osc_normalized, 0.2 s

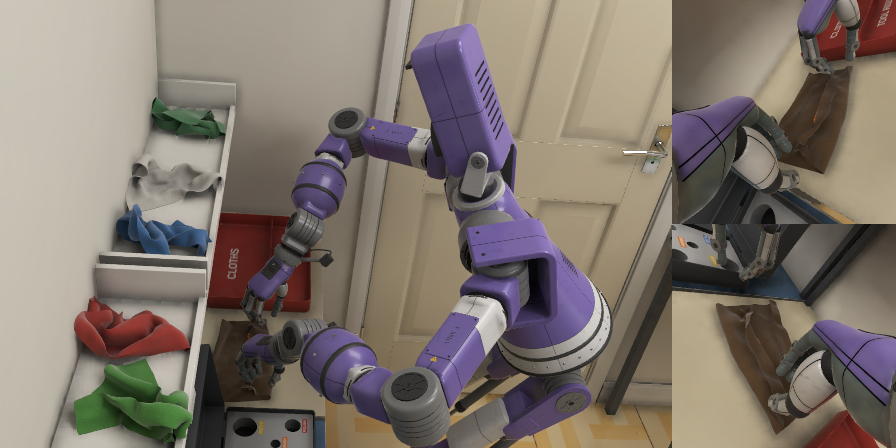R 491 -48 69, 1 0 -100, 76 65 1, 25, tips 15 27 125, 21 67 126, 4 67 126, -13 67 122. L 488 152 89, 1 0 -100, -77 64 -1, 25, tips 15 -27 125, 21 -67 125, 4 -67 125, -12 -67 121. Base. Camera 472 1266 1305, -7 -80 -59, -100 1 9

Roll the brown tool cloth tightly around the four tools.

[-0.030, 0.024, 0.011, 0.002, -0.001, -0.147, 0.47, 0.000, 0.000, 0.000, 0.000, 0.000, 0.000, 0.000, 0.000, 0.000, 0.000, 0.000, 0.000, -0.022, 0.024, 0.027, -0.003, -0.003, 0.142, 0.48, 0.000, 0.000, 0.000, 0.000, 0.000, 0.000, 0.000, 0.000, 0.000, 0.000, 0.000, 0.000, 0.000, 0.000, 0.000]
